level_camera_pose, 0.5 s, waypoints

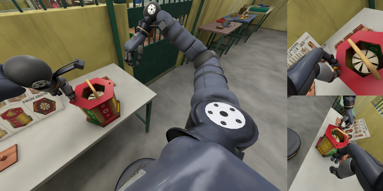R -46 267 456, 0 100 0, -85 0 -52, 14, tips 15 32 124, 24 61 126, 7 61 125, -10 40 66, -21 40 59. L -317 325 276, 0 100 0, 65 0 -76, 9, tips 15 -34 125, 24 -56 126, 6 -59 125, -10 -43 56, -22 -42 51. Base. Camera 538, 0 75 66, 100 0 0
R489567364500600500415500448014t500500500i500500500m500500500r500500500l500500500 L421581319500600500565500424009t500500500i500500500m500500500r500500500l500500500 B500500500

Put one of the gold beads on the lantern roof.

R489567364500600500415500448013m500499500 L420582319500600500565500424000t501488496i498508497m500504498
